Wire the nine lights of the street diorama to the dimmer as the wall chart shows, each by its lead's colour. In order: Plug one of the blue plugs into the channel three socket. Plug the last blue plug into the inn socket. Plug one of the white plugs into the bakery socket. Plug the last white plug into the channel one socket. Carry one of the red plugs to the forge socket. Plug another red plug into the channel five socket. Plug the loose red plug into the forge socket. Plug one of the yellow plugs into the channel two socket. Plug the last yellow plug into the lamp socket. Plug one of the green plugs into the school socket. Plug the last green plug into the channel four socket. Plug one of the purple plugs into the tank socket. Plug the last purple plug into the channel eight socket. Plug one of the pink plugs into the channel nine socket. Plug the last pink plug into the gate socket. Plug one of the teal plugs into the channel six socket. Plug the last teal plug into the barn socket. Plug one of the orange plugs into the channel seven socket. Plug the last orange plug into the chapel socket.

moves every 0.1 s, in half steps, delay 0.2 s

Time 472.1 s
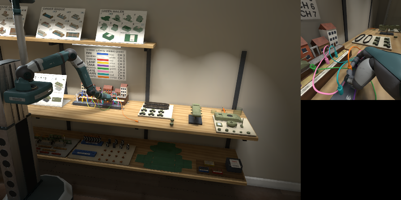C520 R405690748501573568600496503001t518535607i519557608m507546562e348575683

Rt502514492i499487492
Rt502510495i500490494
hold
hold
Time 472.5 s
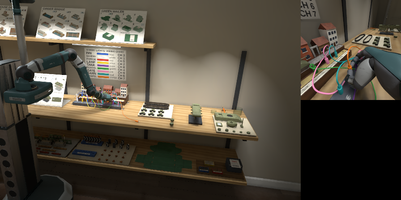C520 R405690748501573568600496503001t516535607i518558609m507546562e348575683

Rt502513493i502488493
Rt502515492i502487492
Rt503517490i503484490
R500504500504502500500t503519488i503483488
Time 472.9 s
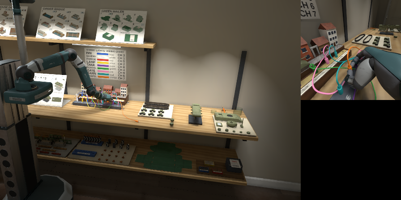C520 R405690748501573568600496503001t516535607i519558609m507546562e348575683

R498508501508504499500t503515491i501485491
R499510503510504498500t502511494i501489494
R499512503508504499500t503513492i502487492
R500512500506502500500t503515491i502485490
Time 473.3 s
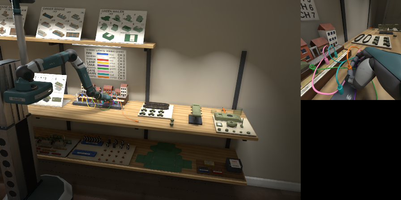C520 R405691748503570572600495501001t516536607i520558609m507546562e349578684

R500512500t504517490i504484490
R500512500t503519488i504483488
R501510502t503520487i504482487
R499508503
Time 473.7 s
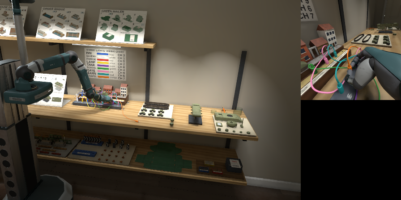C520 R405693748504568573600494500001t517535607i518558609m507546562e349580684

hold
hold
hold
hold
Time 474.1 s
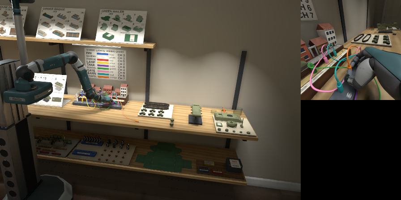C520 R405693748504568573600494500001t518535607i519558609m507546562e349581684

hold
R501506502
R501510502
R499512503
R499512503
hold
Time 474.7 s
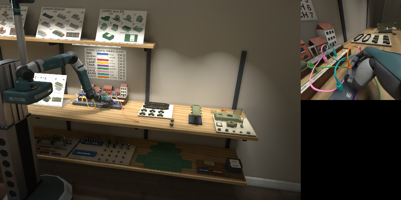C520 R405694748504568573600494500001t518535607i519558608m507546562e350581684

R499510503499500503500
hold
hold
R499512503
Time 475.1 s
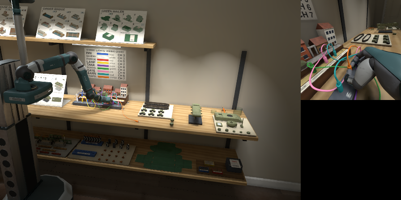C520 R405694748504568573600494500001t518535607i519557608m507546562e350581684

R499514503
R499516503
R499516503
R500518500
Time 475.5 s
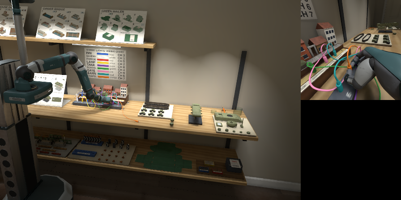C520 R405694748504568573600494500001t518535607i519557608m507546562e350582684

R500518500
R499520503
R499520503
R499520503
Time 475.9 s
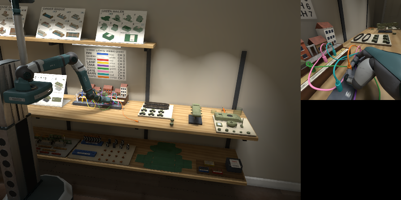C520 R405695748504568573600494500001t519535607i519557608m507546562e350582684

hold
hold
hold
hold
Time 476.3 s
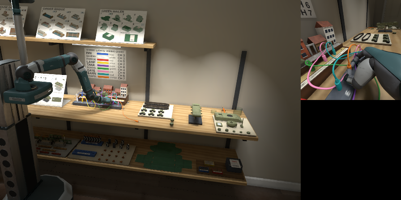C520 R405696748504568573600494500001t520535607i519557608m507546562e350583684

hold
hold
hold
hold
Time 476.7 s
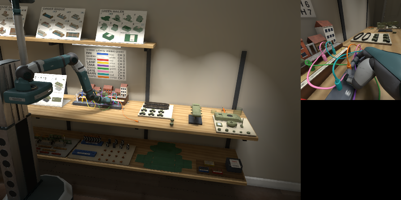C520 R405696748504568573600495500001t520535607i519557608m507546562e350583684

hold
R501512502
R501514502
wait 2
R499518503
R499520503
hold
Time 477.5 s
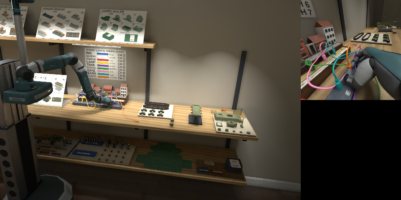C520 R405696748504568574600494500001t520535607i519557608m507546562e350583684

hold
R498508501
R498498501t500520488i503483489m500499501
R498496501t500514492i502488493m500499503
Rt499503498i500499498m500498507
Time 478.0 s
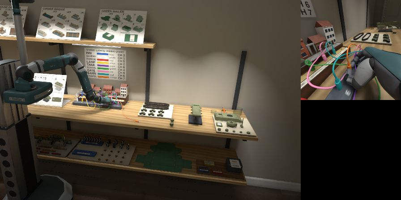C520 R405696748504568573600495500001t520535607i519557608m507546562e350583684

Rt499495500i499507500m499500508
Rt499493501i499508500m499499509
Rt499492501i499508500
Rt499496500i499506500m500500502
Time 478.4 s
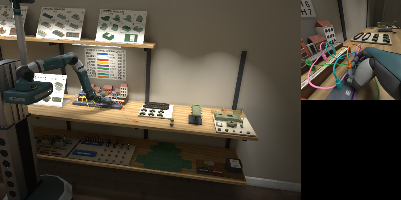C520 R405696748503568573600495500003t518534606i518560607m506544569e350582684

Rm500500501
Rt500501499i499503500
R502498499496498501500
R502496499490496502500i499502501
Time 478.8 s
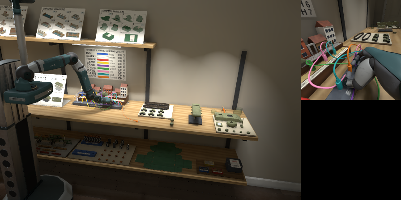C520 R405696748504568573600495500011t517528607i518566607m506544573e350582684

R501494497485494501500i499501501
R501492497482492503500
R503492497484492502500
R501492497488494502500i499500500
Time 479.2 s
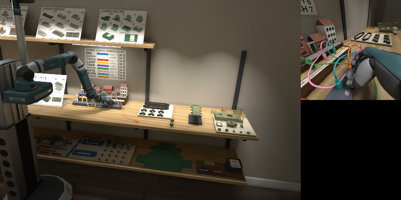C520 R405695747501574568600496503011t518529606i517567608m506543574e349579684

hold
R500498500496498501500i500499500
hold
hold
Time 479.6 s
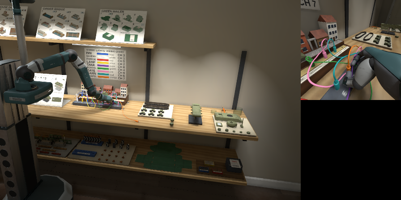C520 R405694747498578562600498507011t518529606i517567608m506543574e349577683

R500500504i500499500
R500502511t500504500i500495500
Ri501495500
Rt500504500i501495500
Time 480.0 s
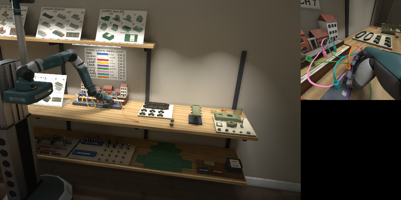C520 R405694747497579562600498507010t518529606i517565608m506543574e349577683

Ri501495500
Rt500502500i501495500
Ri500495500
Rt500497500i500494499
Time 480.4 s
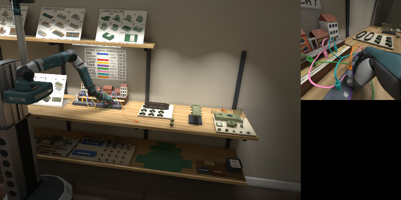C520 R405694748497579562600498507003t518533606i518560608m506543574e349577683

Rt500501499i500496498
Rt501510495i502490494m500500498
Rt502517491i503485490m500500497
Rt502519490i504483488m500500497
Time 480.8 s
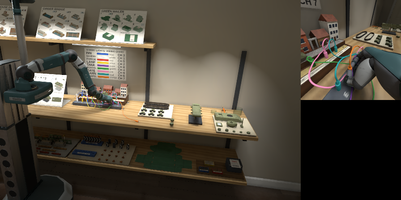C520 R405694748497579562600498507002t517533606i518557608m506543574e349577683

Rm500500497
Rm500500497
Ri504482488m500500497
Rm500500497
hold
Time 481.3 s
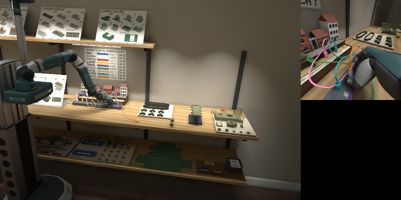C520 R405694748497579562600498507001t517534606i518557609m506543568e349577683

R498496501m500500497
R498492501
R500486500t502519489i504481487m500500497
R500482500
R500478500
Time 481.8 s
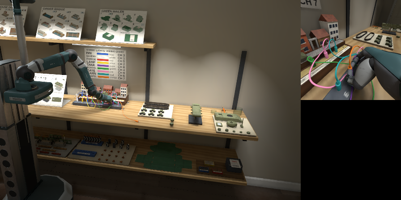C520 R405693748497579561600498507000t517535607i518557609m506543564e349576683

R500484500t503519488m500501499
R500492500
R500498500
hold
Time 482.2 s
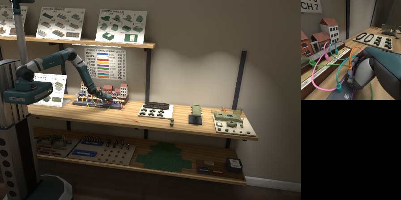C520 R405690748497579562600498507001t518535607i519557609m506544563e348574683

hold
R500496500t502517490i503482488m500501500
R500492500t502515491i503484489
R500492500t502514492i503485490
Rt501513493i502486491
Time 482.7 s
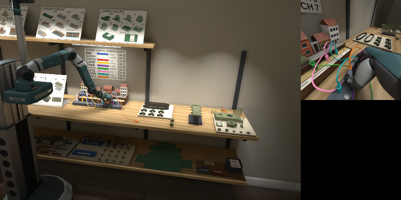C520 R405690748497579562600498507001t518535607i519557609m506545563e348573683

hold
Rt501512493i503487492
hold
hold
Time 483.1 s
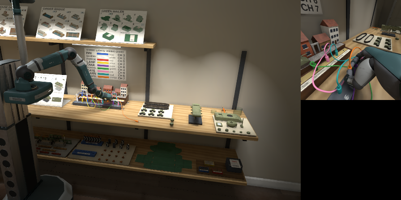C520 R405689748497579562600498507001t518535607i519557609m506545563e348573683

hold
hold
R499510498
R500518494500502500500t501511494
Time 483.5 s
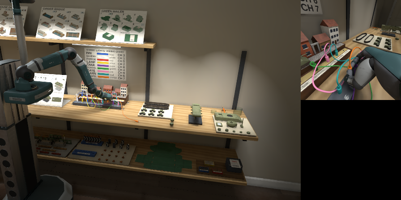C520 R405689748497579562600498507001t518535607i518557609m506545563e348573683

R503514484
R502506478501504502500i503488493
R510500486
R515500501500502500500
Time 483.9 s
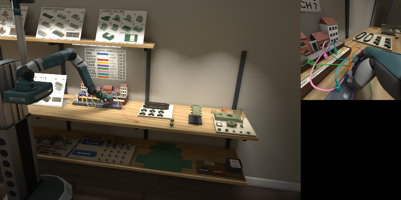C520 R405692746498579562600498506001t518535607i518557609m506545563e349574682

R512500515
R503500520500498500500
R499498522
R498500522500498500500
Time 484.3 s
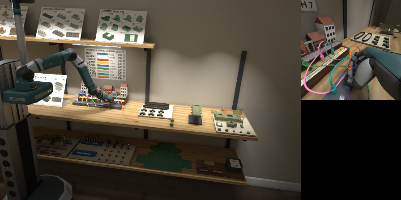C520 R407692747498579562600499505001t518535607i522556609m506545563e349575682

R491500516500496500500
R482500509
R477500500500498500500
R478500493500498500500
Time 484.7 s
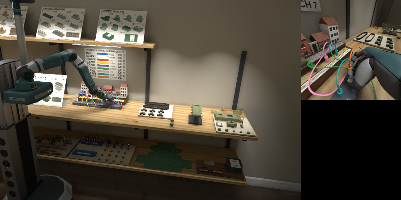C520 R406692750497579562600498507000t517535606i522556609m506545563e348576684

R484500487
R491498482500500500500
R499500479500502500500
R505500479500504500500
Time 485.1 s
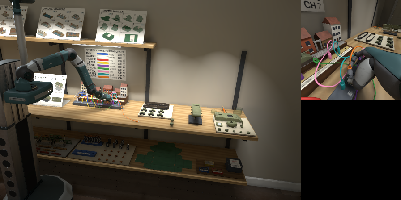C520 R402692748496579562600498508000t517535606i522556609m506545563e347574684

R513500484
R518500491500504500500
R513500506500500500500
R505500519
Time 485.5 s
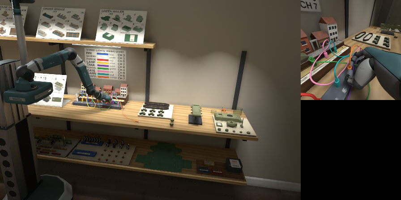C520 R404692745498579562600498506000t517535606i522556609m506545563e349574682

R500500517
hold
R500498500500500500500
hold
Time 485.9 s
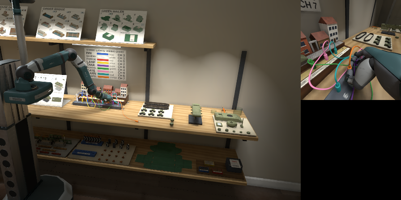C520 R405692748497579562600498507000t517535606i522556609m506545563e348575683

R500496500
R500482500
R499462498
R499438496497498499500
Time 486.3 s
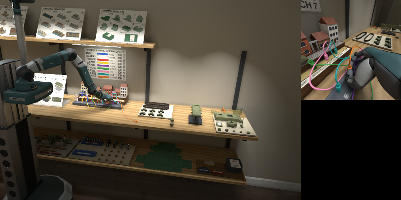C520 R405691748497579562600498507001t517535606i522556609m506545563e348573683

R497422491492494496500
R491422471479484489500
R486434452464472479500
R483452442457462476500
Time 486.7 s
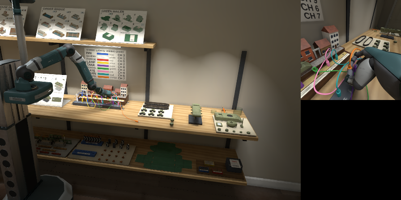C520 R405678746497581558599496510001t517535606i522556609m506545563e344560678

R480476441454458474500
R478504442455458476500
R478526442456456478500
R478552442456456478500
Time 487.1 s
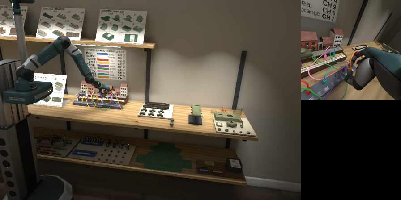C520 R401670733501595530591486539001t517535606i522556609m506545563e341549672

R476574443456454480500
R477594444459456481500
R483600444462460484500
R501590451472474489500
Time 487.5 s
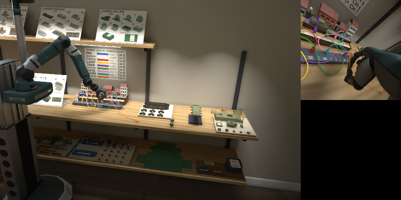C520 R397683719512599500571491570001t517535606i522556609m506545563e345555673

R516574462485488495500
R520554473495498498500
R519536482499504498500
R511518489
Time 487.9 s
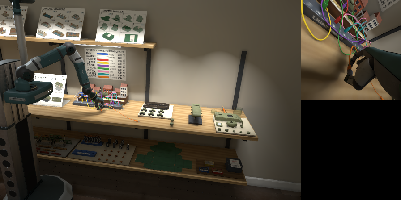C520 R398701709520597486558500581001t517535606i522556609m506545563e352566674

hold
hold
hold
Rt501506497i498493496
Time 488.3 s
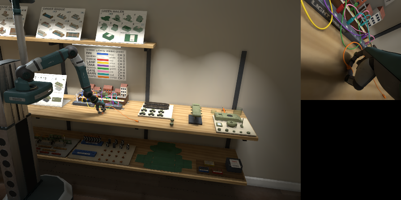C520 R400704708520597486559499580001t517535606i522556609m506545563e353568674

Rt500500501i500499500
Rt500498500i501502500
R500500500t500496500i502504500
Rt500493498i500512499m500499503
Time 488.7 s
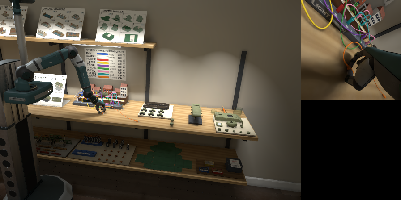C520 R400704707520597486559499580001t516534607i521556609m506545563e353569674

Rt500491500i497511499m500498507
Rt501497500i496506499m500498507
Rt501500501i497501499m500499507
R500492500i498499499m500500505
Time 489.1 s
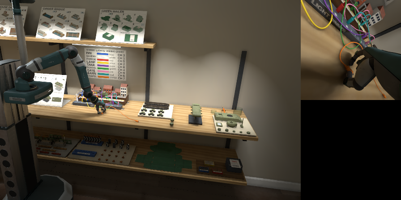C520 R400704707520597486560499580014t516526606i520568609m506543569e353569674

R500480500
R500468494i499499500
R498460484500502500500
R498470473500504500500m500500501
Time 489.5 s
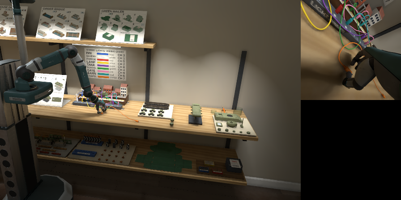C520 R400701707520597486560499580012t517527606i518567608m506543573e352565673

R497492463500506500500
R496504467500506500500
R498504484
hold
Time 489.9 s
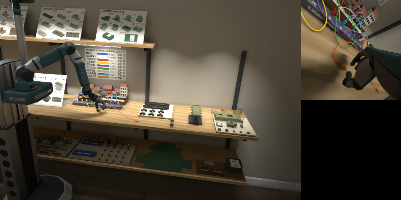C520 R399697701520597485562499578012t517528606i518566608m506543574e352561669

hold
R502482499497496497500
R504466499496492495500
R502474499493490494500
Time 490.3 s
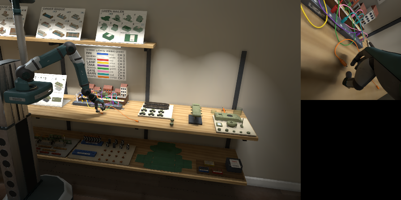C520 R399697700520597485562499578012t517528606i518566608m506543574e352560669

R502498499493488494500
R503518501496492495500
R502530499
R499522498
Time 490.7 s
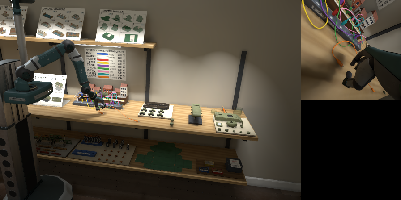C520 R400694700526595483556500583012t517528606i518566608m506543574e351559669

R500508500
hold
hold
R500502506499494496500
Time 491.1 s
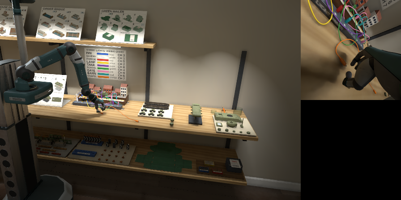C520 R400697700526595483556500583012t517528606i518566608m506543574e352562670

R499506515497486491500
R498510522493480488500
R499514526492478484500
R498524522493480486500
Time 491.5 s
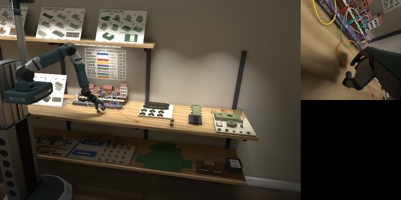C520 R400698703533593482549499587012t517528606i518566608m506543574e352564672

R498532518494484489500t500504500i500496500
R497532510t500502499i500498499m500500499
R500524504499496496500t500504500i500496500m500501500
R498512501499492492500t500500499i500499499
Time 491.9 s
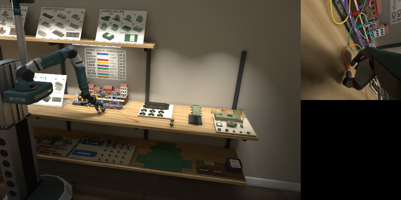C520 R400704707542589483538500592008t517530606i518564608m506543574e353570675

R497504499497488486500t500502499i500497499m500500498
R497504499493482481500t501504498i501495498m500500497
R497504499491478476500
R497504499490476472500t501504499m500500497
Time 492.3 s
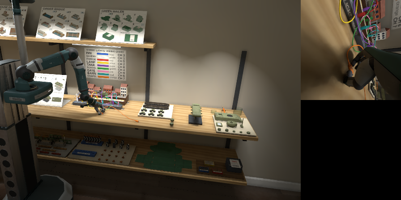C520 R400705707552584484531499595005t517532605i518561606m506544572e353573676

R499502498490478472500i500497500m500500497
R499502498491482476500t500503500m500500497
R499504498493486481500i500497500m500500497
R499504498494492489500m500500497
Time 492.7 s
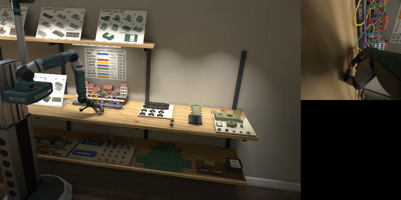C520 R401705707570570488515502599001t518535605i519559606m506544568e353577678

Rt500501500i500498500m500500497
Ri500499500m500501498
Rm500501500
Rt501503499i501497500
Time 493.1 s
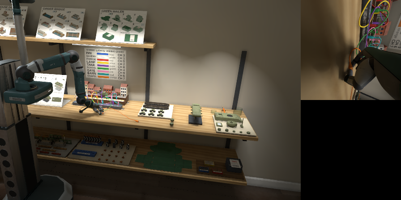C520 R401705707573568489512503599002t517535605i518559606m506544565e354577678

R501504497499500498500t501504498i501496499m500500499
R499504498498494488500m500500498
R499504496497490480500i500496499
R499504496499494485500t500505498
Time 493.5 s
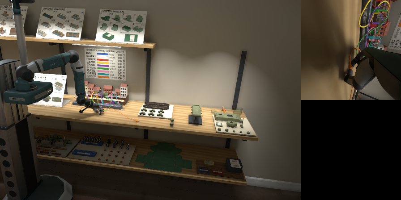C520 R401704707575565490511503599002t518535605i519558606m506544564e354578678

R499504498500498494500
Ri501495499m500501499
hold
Rt501506498i501494498
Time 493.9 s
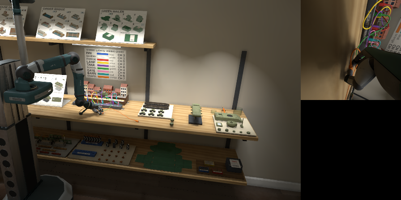C520 R401704707580560492508503600002t517535605i518558606m506545563e354581679

Rt502512494i502489494m500499501
R501502497t502517490i503485491
R501488497
R502472499t502518490i503484491
